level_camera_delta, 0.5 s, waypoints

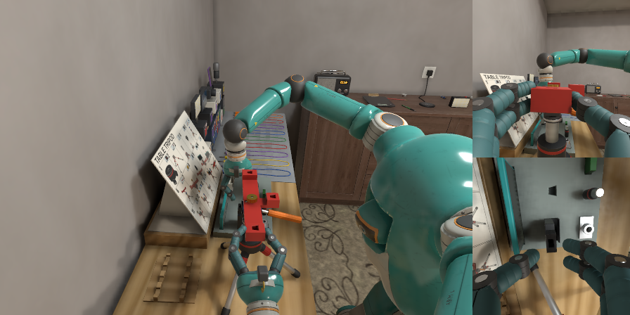R 19 603 859, 8 100 0, 99 -8 -8, 27, tips 0 -22 145, 12 21 146, -12 22 146. L 47 468 526, -5 -33 94, 100 2 6, 35, tips 0 27 145, 12 -26 146, -12 -25 146. Base. Camera 747, 1 47 88, 100 -1 0

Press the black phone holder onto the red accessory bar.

R503545499500500500499t500500500m500500500 L500500499500500500485t500466486i500529489m500529487 B500500500
